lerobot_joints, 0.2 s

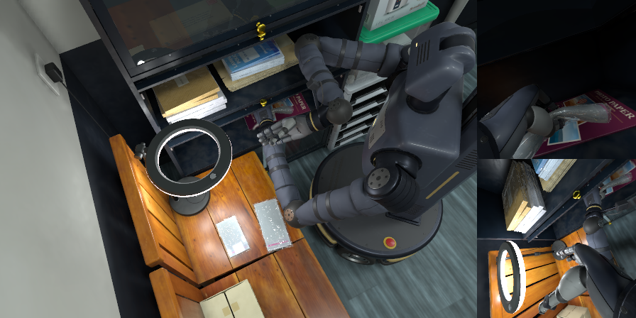R joints 92 -1 -79 121 38 -104 -145, 430 162 740, 63 77 -12, 48 -50 -72, 96, tips 15 -12 123, 21 106 124, 4 106 125, -13 107 122, -28 104 102. L joints 39 13 -60 87 58 -28 3, 523 -156 443, 3 -61 -80, -61 62 -50, 0, tips 15 -33 124, 16 -53 126, 6 -43 73, -10 -41 64, -21 -39 58. Torso joints 265. Camera 263 646 1552, 24 -42 -87, -93 -35 -9
{"right_j1.pos": 92.2, "right_j2.pos": -1.4, "right_j3.pos": -79.0, "right_j4.pos": 120.9, "right_j5.pos": 38.4, "right_j6.pos": -104.0, "right_j7.pos": -144.9, "right_grip.pos": 100, "right_thumb_x.pos": 15.0, "right_thumb_y.pos": -12.1, "right_thumb_z.pos": 123.1, "right_index_x.pos": 21.1, "right_index_y.pos": 105.7, "right_index_z.pos": 124.2, "right_middle_x.pos": 4.0, "right_middle_y.pos": 106.4, "right_middle_z.pos": 125.3, "right_ring_x.pos": -12.5, "right_ring_y.pos": 106.7, "right_ring_z.pos": 121.6, "right_little_x.pos": -28.1, "right_little_y.pos": 104.4, "right_little_z.pos": 102.2, "left_j1.pos": 39.1, "left_j2.pos": 13.4, "left_j3.pos": -59.9, "left_j4.pos": 86.9, "left_j5.pos": 57.7, "left_j6.pos": -27.9, "left_j7.pos": 2.7, "left_grip.pos": 0, "left_thumb_x.pos": 14.9, "left_thumb_y.pos": -32.8, "left_thumb_z.pos": 124.5, "left_index_x.pos": 16.4, "left_index_y.pos": -52.7, "left_index_z.pos": 125.7, "left_middle_x.pos": 6.2, "left_middle_y.pos": -43.3, "left_middle_z.pos": 73.2, "left_ring_x.pos": -10.1, "left_ring_y.pos": -40.8, "left_ring_z.pos": 64.3, "left_little_x.pos": -21.4, "left_little_y.pos": -39.5, "left_little_z.pos": 58.2, "t1.pos": 264.7}

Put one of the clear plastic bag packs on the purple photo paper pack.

{"right_j1.pos": 92.2, "right_j2.pos": -1.4, "right_j3.pos": -79.0, "right_j4.pos": 120.9, "right_j5.pos": 38.4, "right_j6.pos": -104.0, "right_j7.pos": -144.9, "right_grip.pos": 100, "right_thumb_x.pos": 14.9, "right_thumb_y.pos": -12.0, "right_thumb_z.pos": 123.1, "right_index_x.pos": 21.1, "right_index_y.pos": 105.6, "right_index_z.pos": 124.3, "right_middle_x.pos": 3.9, "right_middle_y.pos": 106.3, "right_middle_z.pos": 125.3, "right_ring_x.pos": -12.6, "right_ring_y.pos": 106.7, "right_ring_z.pos": 121.6, "right_little_x.pos": -28.1, "right_little_y.pos": 104.3, "right_little_z.pos": 102.2, "left_j1.pos": 37.3, "left_j2.pos": 4.7, "left_j3.pos": -56.1, "left_j4.pos": 80.8, "left_j5.pos": 45.1, "left_j6.pos": -30.4, "left_j7.pos": 12.0, "left_grip.pos": 0, "left_thumb_x.pos": 15.4, "left_thumb_y.pos": -37.3, "left_thumb_z.pos": 123.6, "left_index_x.pos": 16.3, "left_index_y.pos": -51.6, "left_index_z.pos": 124.6, "left_middle_x.pos": 6.2, "left_middle_y.pos": -43.0, "left_middle_z.pos": 73.0, "left_ring_x.pos": -10.1, "left_ring_y.pos": -40.8, "left_ring_z.pos": 63.7, "left_little_x.pos": -21.5, "left_little_y.pos": -39.3, "left_little_z.pos": 58.0, "t1.pos": 264.8}
